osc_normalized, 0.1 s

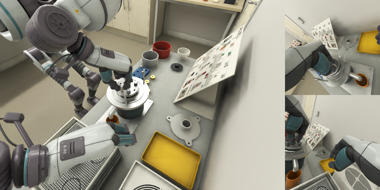R 857 -357 180, 15 46 -87, 69 58 43, 15, tips 21 40 153, 30 76 154, 6 75 154. L 746 -195 186, -2 10 -99, -68 -73 -6, 0, tips 21 -44 153, 24 -71 155, 9 -56 79. Base. Camera 978 -442 540, -31 55 -77, 86 50 1

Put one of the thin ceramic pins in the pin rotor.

[0.000, 0.000, 0.000, 0.000, 0.000, 0.000, 0.75, 0.000, 0.000, 0.000, 0.000, 0.000, 0.000, 0.000, 0.000, 0.000, 0.000, 0.000, -0.010, 0.000, 0.000, 0.000, 1.00, 0.000, 0.000, 0.000, 0.000, 0.000, 0.000, 0.000, 0.000, 0.000, 0.000, 0.000, 0.000]
